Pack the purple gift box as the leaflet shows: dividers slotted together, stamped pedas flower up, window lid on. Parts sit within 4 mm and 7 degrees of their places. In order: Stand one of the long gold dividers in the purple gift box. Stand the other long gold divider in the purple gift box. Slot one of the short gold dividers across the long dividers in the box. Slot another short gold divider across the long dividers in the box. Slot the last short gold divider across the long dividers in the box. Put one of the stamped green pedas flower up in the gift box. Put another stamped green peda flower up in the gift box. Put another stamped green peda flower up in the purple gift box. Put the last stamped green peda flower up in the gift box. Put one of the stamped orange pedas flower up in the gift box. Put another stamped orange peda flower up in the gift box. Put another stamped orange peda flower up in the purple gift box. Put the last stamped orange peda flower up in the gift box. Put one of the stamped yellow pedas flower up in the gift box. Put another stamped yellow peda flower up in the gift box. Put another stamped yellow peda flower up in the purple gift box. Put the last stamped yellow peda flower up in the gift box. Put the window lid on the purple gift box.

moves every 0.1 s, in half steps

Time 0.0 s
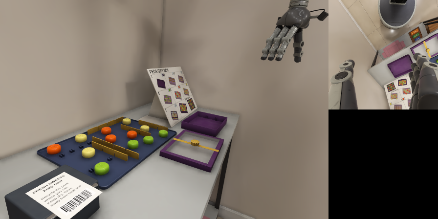C517 R623493442500600500410500455152t500408676i530590678m500590678r470590678e633372358

Rt500501500i500499500m500499500r500499500
Rt500509500i500491500m500491500r500491500
R500502500t500512500i500488500m500488500r500488500
R500504500t500511499i500489499m500489499r500489499
Rt500508499i500490499m500490499r500490499
Rt500507500i500489500m500489500r500489500
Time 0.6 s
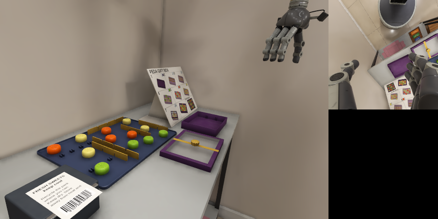C517 R623493442500600500411500455131t500421676i530575678m500575678r470575678e633372358

Rt500506500i500488500m500488500r500488500
Rt500507500i500488500m500488500r500488500
Rt500507499i500488500m500488500r500488500
Rt500508499i500488500m500488500r500488500 B501500505
Rt500509499i500488500m500488500r500488500 B504500516
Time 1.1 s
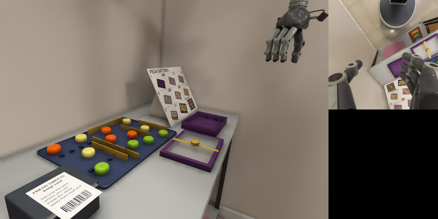C517 R622493442500600500411500455103t500431676i530557678m500557678r470557678e633372359

Rt500510500i500488500m500488500r500488500 B507500528
Rt500510500i500488500m500488500r500488500 B510500539
R497500499t500511500i500488500m500488500r500488500 B513501549
R497500499t500511500i500488500m500488500r500488500 B515501558
Rt500511500i500488500m500488500r500488500 B517501565
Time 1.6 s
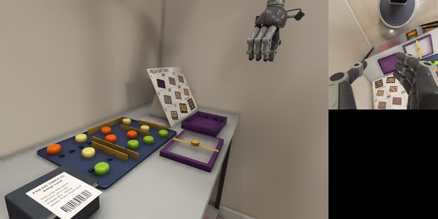C517 R598493443500600500419500441072t500445676i530539678m500539678r470539678e622372363

Rt500512500i500495500m500495500r500495500 B519501570
Rt500512500i500495500m500495500r500495500 B520501574
R497500499t500512500 B520501577
Rt500512500 B519502577
Rt500502500i500498500m500498500r500498500 B519502575
